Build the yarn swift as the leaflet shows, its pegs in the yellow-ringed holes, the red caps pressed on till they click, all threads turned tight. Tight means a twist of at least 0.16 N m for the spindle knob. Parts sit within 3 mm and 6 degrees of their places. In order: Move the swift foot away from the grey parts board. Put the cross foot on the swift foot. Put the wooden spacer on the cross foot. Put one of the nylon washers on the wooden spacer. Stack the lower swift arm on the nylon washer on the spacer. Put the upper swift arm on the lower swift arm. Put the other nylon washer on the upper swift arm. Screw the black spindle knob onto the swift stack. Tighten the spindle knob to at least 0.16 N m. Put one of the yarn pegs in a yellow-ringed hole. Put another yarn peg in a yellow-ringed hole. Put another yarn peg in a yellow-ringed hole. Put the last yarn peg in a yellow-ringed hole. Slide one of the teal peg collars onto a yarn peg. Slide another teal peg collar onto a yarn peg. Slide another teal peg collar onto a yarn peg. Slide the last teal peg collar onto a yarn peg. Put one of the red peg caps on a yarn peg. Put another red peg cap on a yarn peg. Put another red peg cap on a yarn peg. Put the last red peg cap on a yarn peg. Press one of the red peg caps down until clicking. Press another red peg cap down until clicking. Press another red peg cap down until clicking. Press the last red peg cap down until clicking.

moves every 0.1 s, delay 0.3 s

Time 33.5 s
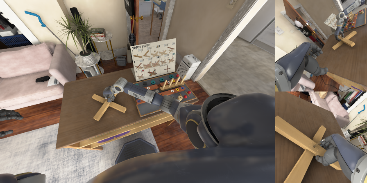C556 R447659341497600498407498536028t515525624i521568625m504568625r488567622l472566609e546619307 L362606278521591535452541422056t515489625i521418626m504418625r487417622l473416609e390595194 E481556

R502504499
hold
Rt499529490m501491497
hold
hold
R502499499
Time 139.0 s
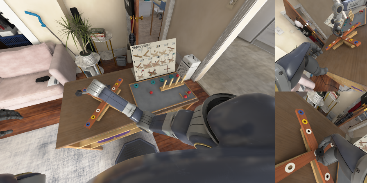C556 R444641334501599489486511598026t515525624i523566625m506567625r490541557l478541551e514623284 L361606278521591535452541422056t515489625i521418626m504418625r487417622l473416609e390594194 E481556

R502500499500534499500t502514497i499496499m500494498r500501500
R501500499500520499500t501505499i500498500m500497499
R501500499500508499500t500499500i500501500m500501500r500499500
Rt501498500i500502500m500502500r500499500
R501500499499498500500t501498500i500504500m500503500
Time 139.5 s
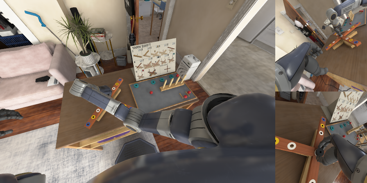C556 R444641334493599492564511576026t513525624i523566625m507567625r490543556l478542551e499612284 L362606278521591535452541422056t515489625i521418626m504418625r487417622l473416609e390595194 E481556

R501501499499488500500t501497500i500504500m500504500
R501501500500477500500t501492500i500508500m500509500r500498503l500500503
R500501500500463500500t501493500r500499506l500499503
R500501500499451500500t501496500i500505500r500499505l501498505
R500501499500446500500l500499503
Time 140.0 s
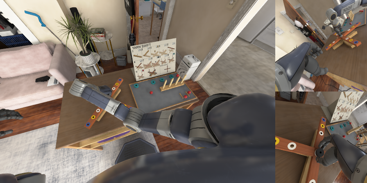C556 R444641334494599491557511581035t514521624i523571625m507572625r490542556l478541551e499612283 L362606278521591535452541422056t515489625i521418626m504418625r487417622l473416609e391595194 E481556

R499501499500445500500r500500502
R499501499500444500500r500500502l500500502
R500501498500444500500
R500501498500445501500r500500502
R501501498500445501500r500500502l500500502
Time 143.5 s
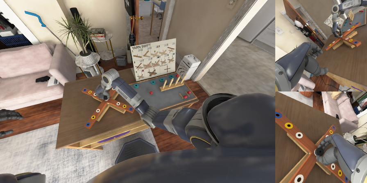C556 R444642334510599497405511529024t514526624i524566626m506565625r491540558l479540552e520623291 L361607278521591535452541422056t515489625i521418626m504418625r487417622l473416609e390595194 E481556

R501504500500522500500
R501504500500528499500r500501499l500501499
R501505500500531499500
R501505500500531499500
R502504500500532499500t512530489r500501500
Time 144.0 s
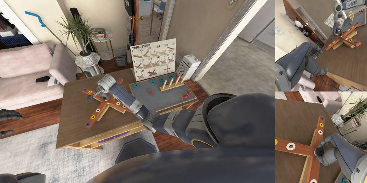C556 R444642334507599492428510569024t512526624i524565625m506565625r490541557l478541551e520625286 L361607278521591535452541422056t515489625i521418626m504418625r487417622l473416609e390595194 E481556

R503504500499532499500
R503504500499526500500t516530489
R503504500500520499500
R503504500500512499500t520531489m499485494
R503504500499505499500
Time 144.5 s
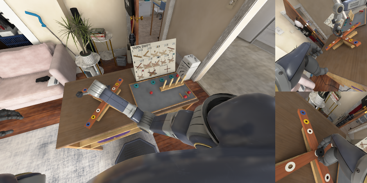C556 R443642334502599490477510597023t506527623i524563625m506566625r490543556l478542551e515623284 L361607278521591535452541422056t515489625i521418626m504418625r487417622l473416609e390595195 E481556

Rt523531488
Rt524531488
Rt518527492i497489496m499488495
R502502499t508510499i499496499m500495499
R502500499t500499500i500501500m500501500
R503500499t500498500i500502500m500502500
Rt501497500i500503500m500503500
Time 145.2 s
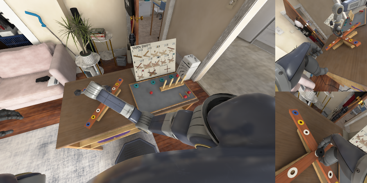C556 R443642334500600490489510599022t504527623i524562625m506566625r490543556l478542551e513622283 L362607278521591535452541422056t515489625i521418626m504418625r487417622l473416609e390595194 E481556

Rt501496500i500503500m500504500
R501500499t505490501i500512500m500510500r500498503l500499501
R501495499t508492501i500514500m500508500r500498507l501498505
R501490499t508495501i499509500r500500505l500498504
R501489500t506499501i499502500r500500502l501498506
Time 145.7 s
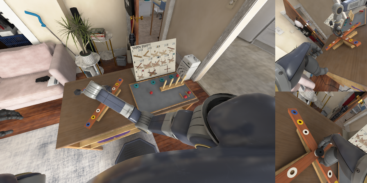C556 R444642334501599489490511599030t504523623i525567625m507570625r490543556l478542551e512622283 L362607278521591535452541422056t515489625i521418626m504418625r487417622l473416609e390595194 E481556

R501490500r500500502
R501493499l500500504
Rt501500500r500500502l500500502
Rr500500502
hold
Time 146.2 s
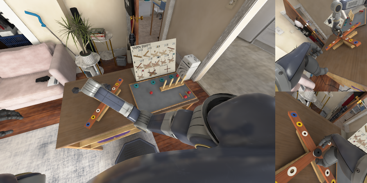C556 R444637334501599489491511599048t514515624i524578625m507578625r490541562l479539558e511621284 L362607278521591535452541422056t515489625i521418626m504418625r487417622l473416609e390595194 E481556

hold
Rt500498500i499503501m499497499
Rt500490501i497512502m498483489
Rt500480500i495521500m499469471r500499501
Rt501477498i494519498m500472461
Rt501483498i494514497m501487467
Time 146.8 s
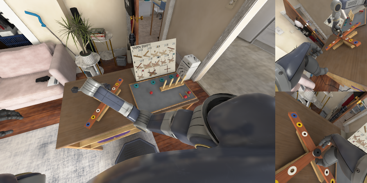C556 R444637334501599489491511599048t514515625i524579626m506577625r490541565l479539560e510620284 L362607278521591535452541422056t515489625i521418626m504418625r487417622l473416609e390595194 E481556

Rm501497480
Rm501499491
Rm500499496
R502501500t500507501i500497501m500500498
R510500502500499500500t500516501i500489501
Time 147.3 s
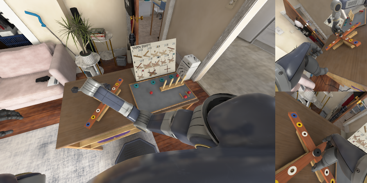C556 R444637334501599489491511599072t515488623i515605624m506544577r490540566l479539560e510620284 L362607278521591535452541422056t515489625i521418626m504418625r487417622l473416609e390595194 E481556

R521499506501498500500t500515501
R536498510501497500500t500512500i500487500
R548497513501495500500t500513500i500487500
R556497516501494500500t500514500i500486500
R560497517501494500500t500513500i500487500
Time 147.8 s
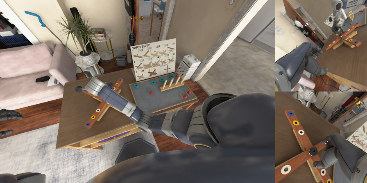C556 R450636336501599490488510599050t515504624i515594625m506544574r490540566l479539560e513622284 L362607278521591535452541422056t515489625i521418626m504418625r487417622l473416609e391595194 E481556

R561497517502494500500t500510500i500488500
R560496517502494500500t500501500i500495500
R560496517501494500500t500505499i500493499m500500499r500500499l500500499
R561497517501494501500t500501500i500498500m500500501r499500500l501500500
R561497517502494501500t500503500i500497500m500500501
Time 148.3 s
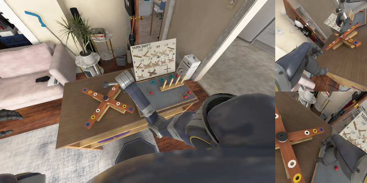C556 R481634345502600493477507597022t515522625i515573625m506544574r490540566l479539560e529630280 L361607278521591535452541422056t515489625i521418626m504418625r487417622l473416609e390595194 E481556

R561497517502494500500t500506499i500494499m500500499
R561497517501494500500t501518496i502483496m500500497r500500497l500500498
R561497517501494500500t500501500i500500501m500501500r501500500l500501500
R561496518502493500500t499494501m500500502l500500501
R560496518502493500500t499491502m500500502l500500501
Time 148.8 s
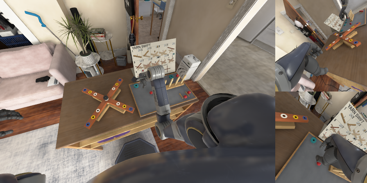C556 R514631355501600496466504594012t515527624i516566624m506543573r490540566l479539560e539632278 L361607278521591535452541422056t515489625i521418626m504418625r487417622l473416609e390595194 E481556

R557497516501494500500
R553498514501495500500
R541498511501496501500
R527499507501497500500
R514500503
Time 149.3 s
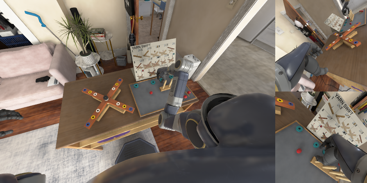C556 R546629364501600498455502590015t515525624i516568626m506544574r491540566l479539560e543629287 L361607278521591535452541422056t515489625i521418626m504418625r487417622l473416609e390595194 E481556

R505501500
hold
hold
R502509500
R503518500
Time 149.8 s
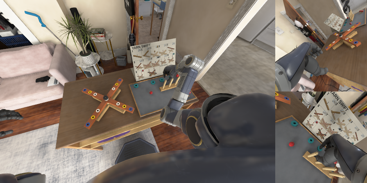C556 R556628367500600499452501588016t515525624i515568626m506544574r491540566l479539560e547627293 L361607278521591535452541422056t515489625i521418626m504418625r487417622l473416609e390595194 E481556

R503524500
R501526499t500505500i499495500
R501522499t500506500i500494500
R501516499t500506500i500494500
R501509500t500505500i501493500
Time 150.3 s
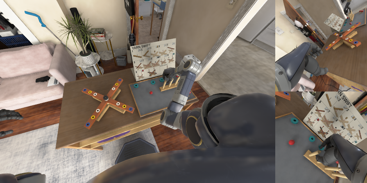C556 R556636367501600499452501588015t515525624i515568626m506544574r491540566l479539560e546629290 L361607278521591535452541422056t515489625i521418626m504418625r487417622l473416609e390595194 E481556

Rt500504500i501494500
Rt500504500i501493500
Rt500503499i500495498
R501501499t501509497i501490496m500500498r500501498l500500498
Rt502515495i503486494m500500497r500500497l501500497
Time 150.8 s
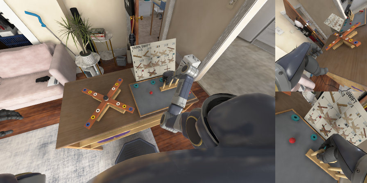C556 R556642367501600499452501588004t515532625i516559626m506544574r491540566l479539560e546630286 L361607278521591535452541422056t515489625i521418626m504418625r487417622l473416609e390595194 E481556

Rt502515495m500500497
Rt501516495i502486495m500500497r499500497l501501497
R501500499t502515495m500500497
R501494499m500500497r500500497l500500498
R501487500m500500497r500501497l500500498
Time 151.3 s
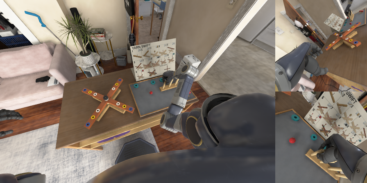C556 R556641367501600499452501588002t515533624i517557626m506544571r491540563l479539557e546630286 L361607278521591535452541422056t515489625i521418626m504418625r487417622l473416609e390595194 E481556

R499477499
R495468499m500500497r500501497l500501498
R481462497
R466462495m500500497r500501498l500501498e488490522
R453472493
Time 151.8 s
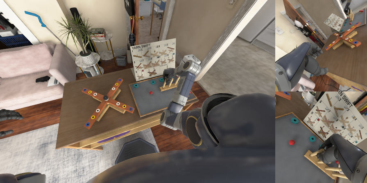C556 R556633367501600500452501588002t515534624i516558626m506544567r490541559l479540553e546629289 L361607278521591535452541422056t515489625i521418626m504418625r487417622l473416609e390595194 E481556

R445484492
R441493492m500501499r499501499l500501500
R440499492
R440502492
R441502492
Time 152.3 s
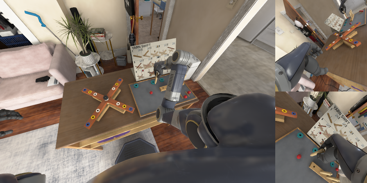C556 R532618364501600500452501588002t515534624i516558626m507544564r490542556l478541551e540626295 L361606278521591535452541422056t515489625i521418626m504418625r487417622l473416609e390595194 E481556

R441502492
R440502492
R440501492
R441501491
R441502491
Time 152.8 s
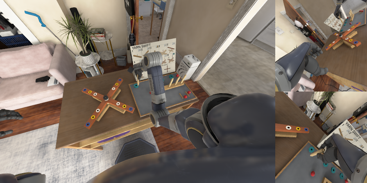C556 R499618360501600499452501588003t515534624i516558626m507545563r489543556l478542551e532626292 L361606278521591535452541422056t515489625i521418626m504418625r487417622l473416609e390595194 E481556

R441502492
R441501492
R441501492
R441501491
R441501491
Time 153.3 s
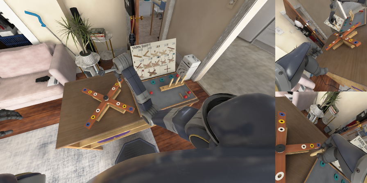C556 R465619356501600499452501588003t515534624i516558626m507545563r489543556l478542551e520621294 L361606278521591535452541422056t515489625i521418626m504418625r487417622l473416609e390595194 E481556

R441501492
R441501492
R445501493
R452501493500500501500
R464501495
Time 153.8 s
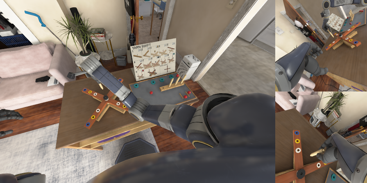C556 R431619352501600499452502588003t515534624i516558626m507545563r489543556l478542551e505610296 L362606278521591535452541422056t515489625i521418626m504418625r487417622l473416609e390595194 E481556

R477501497
R490500498
R499500499
hold
hold
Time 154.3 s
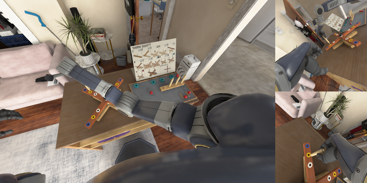C556 R410620349501600499452502588003t515534624i516558626m507545563r489543556l478542551e492595296 L362606278521591535452541422056t515489625i521418626m504418625r487417622l473416609e391595194 E481556

hold
hold
R501504499501500501500
R501508498501500502500
R501510498501500502500
R501509499
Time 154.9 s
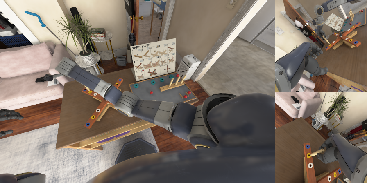C556 R410619349501600499452501588003t515534624i516558626m507545563r489543556l478542551e491594296 L362606278521591535452541422056t515489625i521418626m504418625r487417622l473416609e391595194 E481556

R501509499
R502511499
R502512499
R502510499
R501506499
